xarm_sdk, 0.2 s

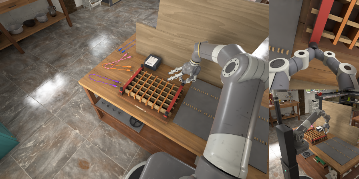R 728 172 130, -1 4 -100, -17 98 4, 0, tips 0 -10 175, 30 114 166, 0 7 177, -30 117 163. Base. Camera 3 192 873, 52 29 -81, 48 -88 0
arm.set_servo_cartesian([727.8, 172.1, 129.5, 177.5, 0.1, -170.3])
arm.set_gripper_position(0)
arm.move_thumb(0.0, -9.9, 175.2)
arm.move_index(30.3, 113.8, 166.1)
arm.move_middle(0.0, 7.2, 177.4)
arm.move_ring(-30.3, 117.1, 163.3)
base.move(0.0, 0.0, 0.0)

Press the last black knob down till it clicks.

arm.set_servo_cartesian([726.9, 171.7, 112.4, 177.5, 0.0, -170.2])
arm.move_thumb(0.0, -6.4, 174.2)
arm.move_index(30.3, 109.4, 169.5)
arm.move_middle(0.0, 0.7, 175.4)
arm.move_ring(-30.3, 109.4, 168.7)
base.move(0.1, 0.0, 0.0)
